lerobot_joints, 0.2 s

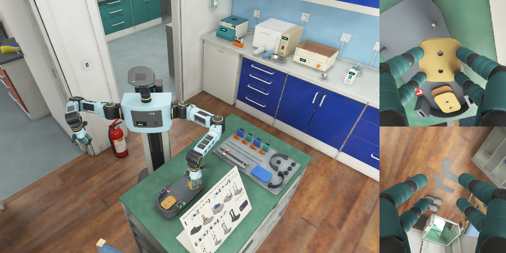R joints 99 115 -74 138 -75 108 130, 252 -400 175, 0 0 -100, 26 97 0, 37, tips 19 -26 131, 19 27 131, -19 27 131, -19 -27 131. L joints 100 55 -96 89 -84 93 56, 515 300 122, -1 1 -100, 93 38 0, 38, tips 19 23 131, 19 -30 131, -19 -30 131, -19 24 131. Torso joints 691. Base. Camera 1354 271 1314, -74 0 -67, 1 100 -1
{"right_j1.pos": 98.6, "right_j2.pos": 114.9, "right_j3.pos": -74.3, "right_j4.pos": 138.1, "right_j5.pos": -74.6, "right_j6.pos": 108.3, "right_j7.pos": 130.1, "right_grip.pos": 33, "right_thumb_x.pos": 18.6, "right_thumb_y.pos": -26.5, "right_thumb_z.pos": 130.7, "right_index_x.pos": 18.6, "right_index_y.pos": 26.7, "right_index_z.pos": 131.4, "right_middle_x.pos": -18.6, "right_middle_y.pos": 26.7, "right_middle_z.pos": 131.4, "right_ring_x.pos": -18.6, "right_ring_y.pos": -26.8, "right_ring_z.pos": 131.4, "left_j1.pos": 100.5, "left_j2.pos": 55.1, "left_j3.pos": -96.4, "left_j4.pos": 89.5, "left_j5.pos": -84.4, "left_j6.pos": 92.8, "left_j7.pos": 56.5, "left_grip.pos": 34, "left_thumb_x.pos": 18.7, "left_thumb_y.pos": 23.5, "left_thumb_z.pos": 130.7, "left_index_x.pos": 18.6, "left_index_y.pos": -30.3, "left_index_z.pos": 130.8, "left_middle_x.pos": -18.6, "left_middle_y.pos": -29.9, "left_middle_z.pos": 130.8, "left_ring_x.pos": -18.6, "left_ring_y.pos": 23.9, "left_ring_z.pos": 130.8, "t1.pos": 690.9, "forward.pos": 0.0, "left.pos": 0.0, "turn_left.pos": 0.0}

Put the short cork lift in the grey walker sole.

{"right_j1.pos": 98.6, "right_j2.pos": 115.0, "right_j3.pos": -74.4, "right_j4.pos": 138.0, "right_j5.pos": -74.6, "right_j6.pos": 108.2, "right_j7.pos": 130.0, "right_grip.pos": 34, "right_thumb_x.pos": 18.6, "right_thumb_y.pos": -27.4, "right_thumb_z.pos": 131.2, "right_index_x.pos": 18.6, "right_index_y.pos": 26.7, "right_index_z.pos": 131.4, "right_middle_x.pos": -18.6, "right_middle_y.pos": 26.7, "right_middle_z.pos": 131.4, "right_ring_x.pos": -18.6, "right_ring_y.pos": -26.7, "right_ring_z.pos": 131.4, "left_j1.pos": 99.3, "left_j2.pos": 41.7, "left_j3.pos": -95.6, "left_j4.pos": 79.3, "left_j5.pos": -83.8, "left_j6.pos": 92.2, "left_j7.pos": 69.2, "left_grip.pos": 20, "left_thumb_x.pos": 18.7, "left_thumb_y.pos": 12.4, "left_thumb_z.pos": 127.4, "left_index_x.pos": 18.6, "left_index_y.pos": -9.5, "left_index_z.pos": 125.2, "left_middle_x.pos": -18.6, "left_middle_y.pos": -9.5, "left_middle_z.pos": 125.2, "left_ring_x.pos": -18.6, "left_ring_y.pos": 5.9, "left_ring_z.pos": 125.1, "t1.pos": 690.9, "forward.pos": 0.3, "left.pos": 0.0, "turn_left.pos": 0.0}
